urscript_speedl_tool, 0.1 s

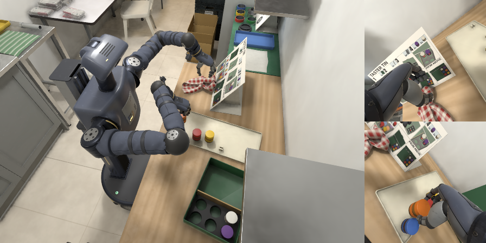R -2 862 682, 1 100 -7, 100 0 8, 28, tips 15 18 124, 15 75 126, 6 45 62, -10 42 56, -22 42 51. L 129 797 915, 0 100 0, -99 0 16, 40, tips 15 -19 124, 21 -74 125, 4 -75 125, -12 -75 122, -28 -77 109. Base. Camera 1002, 0 81 59, 100 0 0

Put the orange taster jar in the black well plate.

speedl(in_tool([-0.227, 0.031, -0.010, 0.00, 0.00, 0.00]), a=5) # right
rq_move(222) # right
set_thumb([0.000, 0.000, 0.000]) # right
set_index([0.000, 0.000, 0.000]) # right
set_middle([0.000, 0.000, 0.000]) # right
set_ring([0.000, 0.000, 0.000]) # right
set_little([0.000, 0.000, 0.000]) # right
speedl(in_tool([0.000, 0.000, 0.000, 0.00, 0.00, 0.00]), a=5) # left
rq_move(148) # left
set_thumb([0.000, 0.000, 0.000]) # left
set_index([0.000, 0.000, 0.000]) # left
set_middle([0.000, 0.000, 0.000]) # left
set_ring([0.000, 0.000, 0.000]) # left
set_little([0.000, 0.000, 0.000]) # left
set_base([0.000, 0.000, 0.00])
